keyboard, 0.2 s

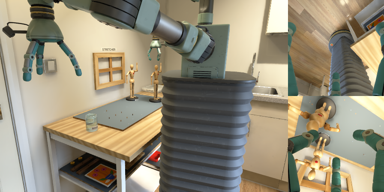R 98 74 1604, 0 100 0, -53 0 -85, 70, tips 0 -43 147, 37 21 147, -37 22 147. L -283 68 557, 0 100 -1, -73 1 68, 142, tips 0 82 147, 71 -41 147, -71 -41 147. Base. Camera 475, 0 24 97, 100 0 0

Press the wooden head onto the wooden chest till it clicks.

R> a7 r2 s38
